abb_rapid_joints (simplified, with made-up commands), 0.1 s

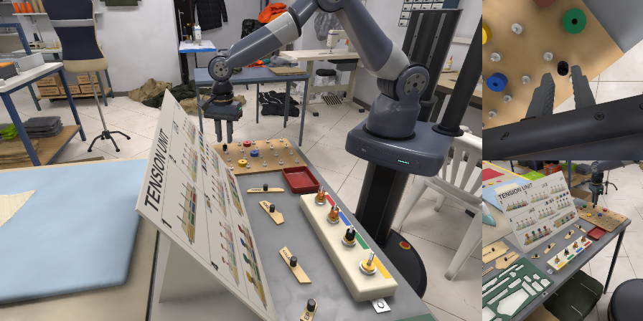R joints 42 54 63 0 64 -65, 478 -377 52, -1 0 -100, 39 -92 0, 24. Torso joints 520. Base. Camera 1023 185 419, -64 -58 -50, -66 75 -2
MoveAbsJ [42.0,53.9,62.7,-0.3,63.8,-65.0], v10, fine, tool0;
g_MoveTo 24.1;
Set_torso [519.6];
Set_base [0.0,0.0,0.0];

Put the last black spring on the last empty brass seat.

MoveAbsJ [42.0,54.2,62.6,-0.3,63.6,-65.0], v20, fine, tool0;
Set_base [0.1,0.1,0.0];
